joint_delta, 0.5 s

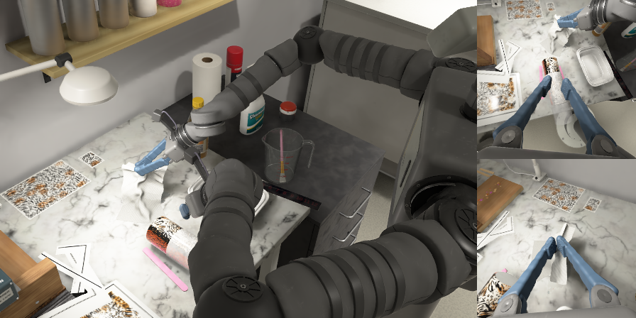R joints 87 22 -116 79 -149 38 63, 745 -55 162, 68 27 -68, 37 -93 0, 1. L joints 112 54 -121 132 -135 51 -139, 501 129 287, 49 -38 -79, -61 -79 0, 22. Camera 201 778 1047, 23 -72 -65, -93 -35 6

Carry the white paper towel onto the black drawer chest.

R478516488457552406450499
